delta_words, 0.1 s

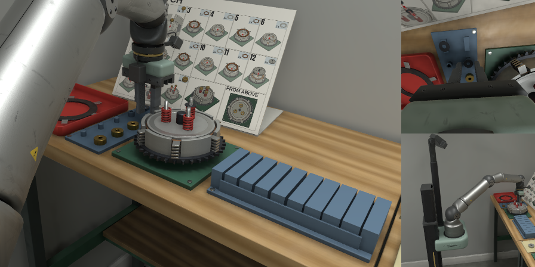R -96 343 830, 0 100 0, 83 0 -56, 30. Camera 372, 3 43 90, 100 -7 0

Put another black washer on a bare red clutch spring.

R right 1 down 6 near 1
